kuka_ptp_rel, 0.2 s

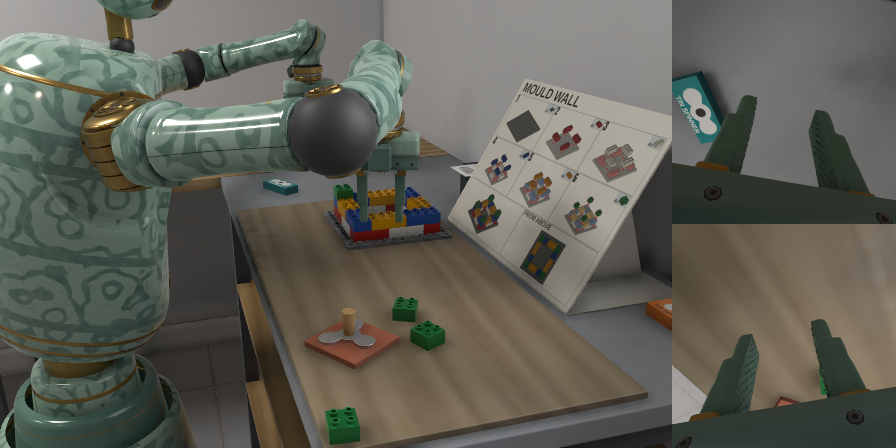R joints 120 58 -94 120 138 -113 36, 465 -249 118, 0 0 -100, 89 -45 0, 41. L joints 105 59 -77 91 135 -127 -21, 561 366 115, 0 -1 -100, 99 -14 1, 41. Torso joints 185. Base. Camera 63 -1149 459, 32 88 -34, 93 -35 -3

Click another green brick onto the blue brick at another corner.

R: PTP_REL {A1 0.04, A2 7.41, A3 -0.33, A4 0.61, A5 0.07, A6 -2.05, A7 -2.33}
L: PTP_REL {A1 -0.03, A2 -0.01, A3 0.01, A4 -0.05, A5 -0.02, A6 0.01, A7 -0.05}
